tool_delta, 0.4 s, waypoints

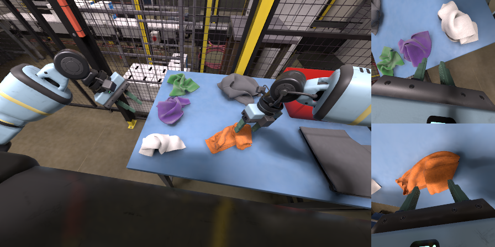R 245 422 274, -16 99 -2, 97 16 16, 71. L -200 358 343, 51 86 8, -65 44 -62, 31. Base. Head 8 55. Camera 500, 0 81 58, 100 0 0

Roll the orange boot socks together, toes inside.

R502553482522502506505 L500500500 E499500
